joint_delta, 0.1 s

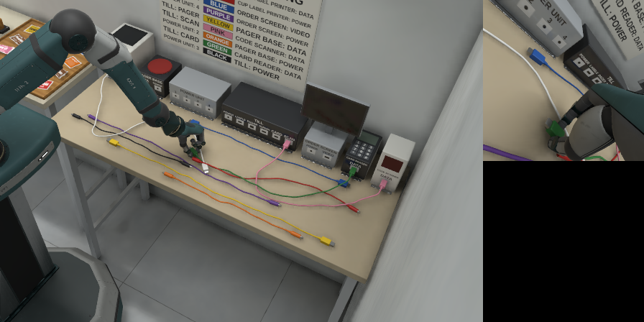R joints -55 50 106 -15 -17, 389 471 865, 17 -7 -98, 37 93 0, 5, tips 15 33 124, 16 61 125, 7 44 69. Torso joints 711. Base. Camera 980 -459 2039, -28 61 -74, 88 47 6

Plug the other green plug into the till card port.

R508501494515616495t501505498i501496499m500500500 B500500500
